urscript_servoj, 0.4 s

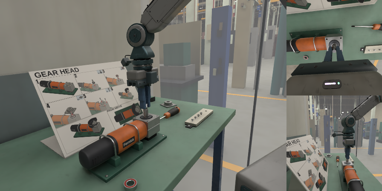R joints -22 26 9 104 -5 52 13, 487 245 131, -1 0 -100, 35 -94 0, 13. Torso joints 519. Base. Camera -12 522 313, 85 -46 -25, -49 -87 -6
servoj([-0.3924, 0.4502, 0.1628, 1.8068, -0.0881, 0.8993, 0.2328])
rq_move(225)
set_torso([0.519])
set_base([0.000, 0.000, 0.0000])

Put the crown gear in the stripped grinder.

servoj([-0.3926, 0.4599, 0.1607, 1.8140, -0.0914, 0.8805, 0.2340])
rq_move(255)
set_base([0.000, 0.000, 0.0001])
